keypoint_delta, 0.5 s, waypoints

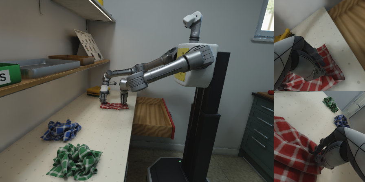R -264 468 1293, -7 99 -9, 1 -9 -100, 0, tips 19 51 132, 29 60 136, 6 59 136, -12 53 132. L -77 462 1279, -1 100 3, 12 3 -99, 3, tips 17 -41 134, 25 -60 135, 6 -60 135, -11 -61 132. Base. Camera 1313, 2 26 97, 100 -7 0

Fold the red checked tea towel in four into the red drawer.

R500500500t503529483i492477489m500488494r500500500 L487499494498499492503499504t500503500i500497500m500497500r500497500 B500500500
